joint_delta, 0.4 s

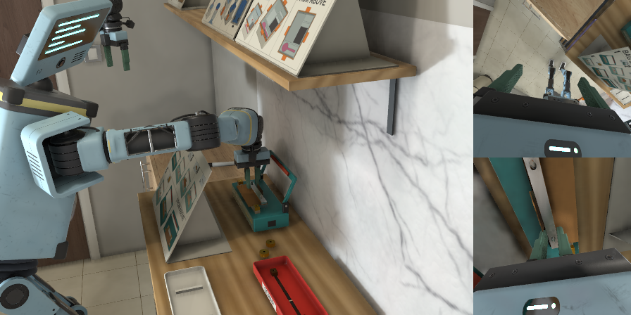R joints 117 33 -112 63 -77 75 -36, 625 -303 80, 0 0 -100, -89 46 0, 20. L joints 148 35 -85 87 -61 115 -120, 451 192 455, 0 0 -100, 0 -100 0, 110. Torso joints 439. Base. Camera -401 -1426 799, 60 70 -38, 74 -67 -5

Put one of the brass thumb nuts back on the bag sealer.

R503501501502500503501511 B500500500
